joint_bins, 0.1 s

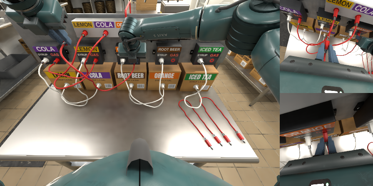R joints 108 1 -113 69 -97 64 -107, 615 28 226, 55 -1 -84, -1 -100 1, 12. L joints 133 55 -108 109 -87 80 -128, 496 250 374, 53 0 -85, -1 -100 -1, 14. Torso joints 352. Base. Head 0 46. Camera 106 -1 522, 70 0 -71, 0 -100 0

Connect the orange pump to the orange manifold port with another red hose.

127 137 131 137 125 118 135 1 128 128 128 128 128 128 128 0 128 128 128 128 128 128
